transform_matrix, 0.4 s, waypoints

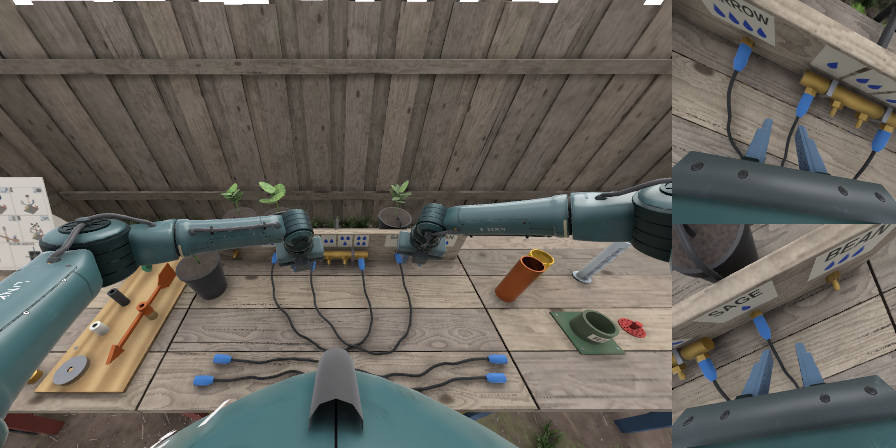R 537 -223 95, 28 -6 -96, -21 -98 1, 33. L 513 94 96, 27 6 -96, 21 -98 0, 33. Base. Head 0 41. Camera 113 0 609, 75 0 -66, 0 -100 0
right matrix: 0.938 -0.210 0.276 0.537 -0.200 -0.978 -0.065 -0.223 0.283 0.005 -0.959 0.095; gripper: 0.033
left matrix: 0.941 0.209 0.268 0.513 0.200 -0.978 0.059 0.094 0.274 -0.002 -0.962 0.096; gripper: 0.033
base: 0.000 0.000 0.000
head: 0.000 0.721

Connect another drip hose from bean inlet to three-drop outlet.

right matrix: 0.748 -0.626 0.220 0.454 -0.599 -0.780 -0.182 -0.282 0.286 0.004 -0.958 0.095
left matrix: 0.750 0.629 0.204 0.439 0.604 -0.777 0.178 0.159 0.271 -0.010 -0.963 0.097
